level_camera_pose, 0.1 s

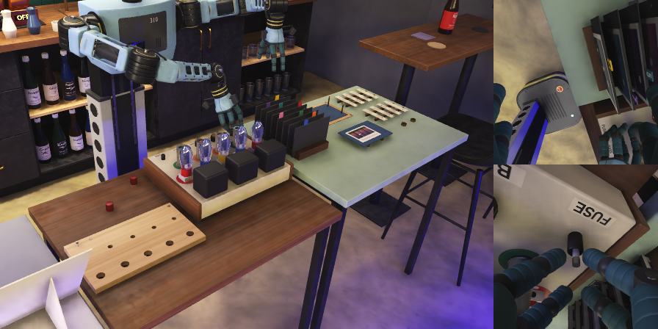R 14 844 1569, 43 89 -13, 33 -2 94, 12, tips 19 -15 131, 19 13 131, -19 12 131, -19 -11 131. L 136 647 1753, 0 100 0, 39 0 -92, 112, tips 19 66 131, 19 -66 131, -19 -66 131, -19 66 131. Base. Camera 952, 4 54 84, 100 -7 0
R503711642543589487533498594012t500500500i500500500m500500500r500500500 L534662688500600500539500408112t500500500i500500500m500500500r500500500 B500500500

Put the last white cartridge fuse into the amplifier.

R503705642543589487533498594021t500498500i500506500m500505500r500493500
